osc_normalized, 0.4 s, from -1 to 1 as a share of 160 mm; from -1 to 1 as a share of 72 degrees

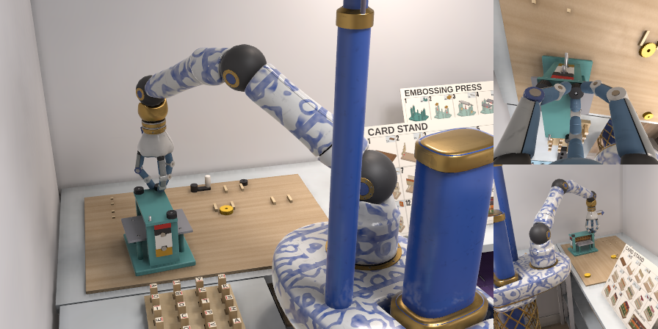R 572 259 162, -1 0 -100, -57 -82 0, 19, tips 0 -16 146, 15 9 146, -16 9 146. Base. Camera -883 790 935, 80 -43 -43, -48 -88 -1

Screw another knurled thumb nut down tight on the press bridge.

[-0.003, -0.004, -0.007, -0.006, -0.003, -0.473, 0.94, 0.000, 0.000, 0.000, -0.001, -0.002, -0.006, 0.000, 0.000, 0.000, 0.000, 0.000, 0.000]
